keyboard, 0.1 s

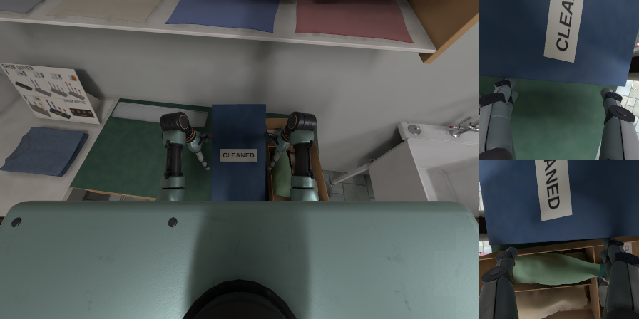R 140 663 329, -28 96 0, 7 2 100, 126, tips 0 -75 146, 12 74 147, -12 74 147. L -149 664 328, 29 96 0, 7 -3 -100, 126, tips 0 75 146, 12 -74 147, -12 -74 146. Base. Head 0 66. Camera 819, 0 91 41, 100 0 0

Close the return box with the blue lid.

B 0 -5 0.0
